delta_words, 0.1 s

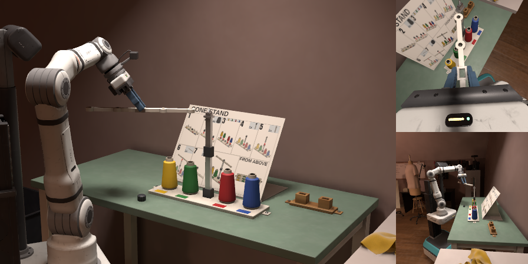R -186 334 1792, 60 80 1, 0 1 -100, 24. Base. Camera 655, 0 23 97, 100 -1 0

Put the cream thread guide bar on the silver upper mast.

R right 45 up 27 near 22 cw 10 tipright 1 close 23 B500500500
